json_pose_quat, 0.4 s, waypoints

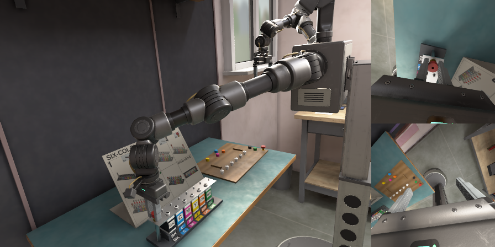R 420 -280 431, 0 0 -100, -42 -91 0, 110. L 378 800 121, 0 0 -100, 100 -6 0, 23. Base. Camera -132 1209 606, 61 -74 -28, -78 -61 -10
{"right": {"position": [0.420, -0.280, 0.431], "rotation": [0.002, 0.976, -0.216, 0.001], "gripper": 0.110}, "left": {"position": [0.378, 0.800, 0.121], "rotation": [0.000, 0.729, 0.685, -0.001], "gripper": 0.023}, "base": [0.000, 0.000, 0.000]}

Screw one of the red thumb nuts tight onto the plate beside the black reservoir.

{"left": {"position": [0.378, 0.800, 0.120], "rotation": [0.001, 0.969, 0.249, 0.001], "gripper": 0.014}}
